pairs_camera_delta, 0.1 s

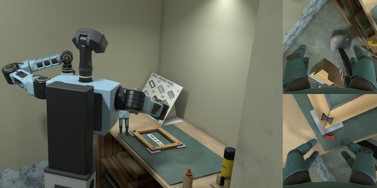R -111 220 2047, -5 95 30, 10 31 -95, 62, tips 19 -39 131, 19 39 131, -19 39 131, -19 -39 131. L -430 1 1905, -6 95 30, 96 13 -23, 112, tips 19 66 131, 19 -66 131, -19 -66 131, -19 66 131. Base. Camera 886, 6 -95 -30

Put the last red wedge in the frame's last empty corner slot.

R: position x=+0 y=+3 z=+1 grip=-6 thumb thumb_x=+0 thumb_y=+6 thumb_z=+0 index index_x=+0 index_y=-6 index_z=+0 middle middle_x=+0 middle_y=-6 middle_z=+0 ring ring_x=+0 ring_y=+6 ring_z=+0 | L: position x=+0 y=+0 z=+0 | base forward=+0 left=+0 turn_left=+0.0
